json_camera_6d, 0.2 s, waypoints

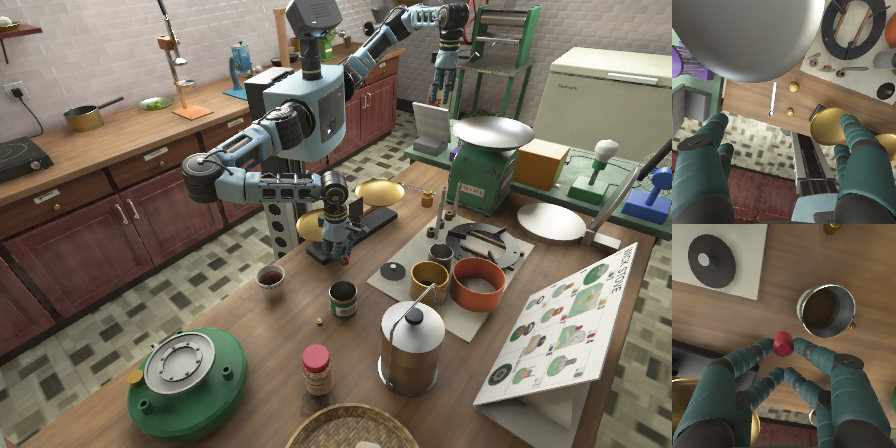R 8 89 993, 6 79 61, -47 56 -68, 15, tips 18 -16 130, 19 15 131, -19 5 130, -19 -5 130. L 352 -431 1176, 5 79 61, -39 58 -72, 112, tips 19 66 131, 19 -66 131, -19 -66 131, -19 66 131. Base. Camera 815, -5 -79 -61
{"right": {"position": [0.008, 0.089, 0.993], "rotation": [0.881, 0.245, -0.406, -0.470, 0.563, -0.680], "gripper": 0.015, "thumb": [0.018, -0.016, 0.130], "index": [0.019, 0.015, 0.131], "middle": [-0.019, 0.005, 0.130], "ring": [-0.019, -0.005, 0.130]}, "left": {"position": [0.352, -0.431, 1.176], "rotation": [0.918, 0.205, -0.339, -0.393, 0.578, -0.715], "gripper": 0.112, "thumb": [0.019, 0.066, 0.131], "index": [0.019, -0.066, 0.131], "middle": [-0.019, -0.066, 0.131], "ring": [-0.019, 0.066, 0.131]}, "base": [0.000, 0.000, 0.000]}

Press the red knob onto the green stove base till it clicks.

{"right": {"position": [-0.076, 0.106, 0.957], "rotation": [0.878, 0.257, -0.404, -0.477, 0.555, -0.682], "gripper": 0.000, "thumb": [0.018, -0.005, 0.126], "index": [0.019, -0.002, 0.124], "middle": [-0.019, -0.009, 0.122], "ring": [-0.019, 0.010, 0.122]}, "left": {"position": [0.352, -0.431, 1.176], "rotation": [0.918, 0.204, -0.340, -0.393, 0.578, -0.715], "gripper": 0.112, "thumb": [0.019, 0.066, 0.131], "index": [0.019, -0.066, 0.131], "middle": [-0.019, -0.066, 0.131], "ring": [-0.019, 0.066, 0.131]}, "base": [0.000, 0.000, 0.000]}
